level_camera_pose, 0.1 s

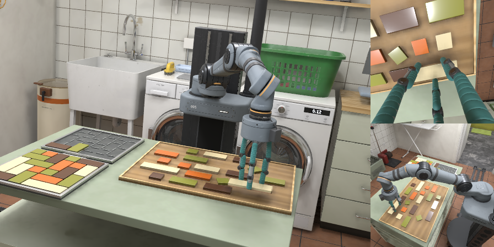R 251 516 1242, 0 100 0, 97 0 25, 58. Camera 573, 3 27 96, 100 -9 0
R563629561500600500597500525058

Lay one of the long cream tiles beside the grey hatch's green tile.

R550628566500600500597500524050
